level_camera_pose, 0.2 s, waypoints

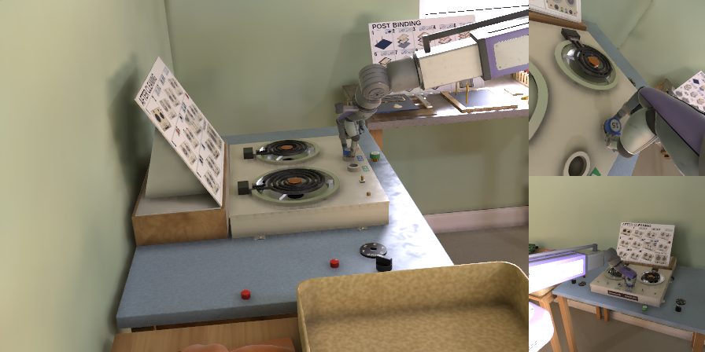R 176 575 1489, 0 100 -1, -34 1 94, 7, tips 15 28 122, 15 67 123, 7 32 71, -8 29 65, -17 31 56. Base. Camera 662, -3 39 92, 100 8 0
R544644622500600499466501594007t500500500i500500500m500500500r500500500l500500500 B500500500

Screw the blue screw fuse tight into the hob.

R544644622500600500522500598000t503515495i502485497m500501499r499501498
